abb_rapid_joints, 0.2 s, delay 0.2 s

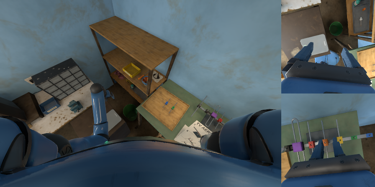R joints 79 21 77 14 -76 -33, 239 -763 189, 30 -32 -90, -73 -68 0, 32. L joints 8 4 113 0 -106 -169, 476 273 238, 17 2 -98, 32 -95 3, 94. Torso joints 825. Base. Camera 97 -2 955, 51 -1 -86, -3 -100 0
T_ROB_R: MoveAbsJ [78.9,21.2,76.6,13.6,-75.7,-32.6], vmax, fine, tool0;
T_ROB_R: g_MoveTo 31.7;
T_ROB_L: MoveAbsJ [8.3,3.8,112.7,0.1,-106.4,-169.1], vmax, fine, tool0;
T_ROB_L: g_MoveTo 94.0;
Set_torso [824.7];
Set_base [0.0,0.0,0.0];

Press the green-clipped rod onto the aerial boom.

T_ROB_R: MoveAbsJ [67.8,13.2,88.0,9.3,-77.0,-21.4], vmax, fine, tool0;
T_ROB_L: MoveAbsJ [8.3,3.8,112.7,0.1,-106.4,-169.2], vmax, fine, tool0;
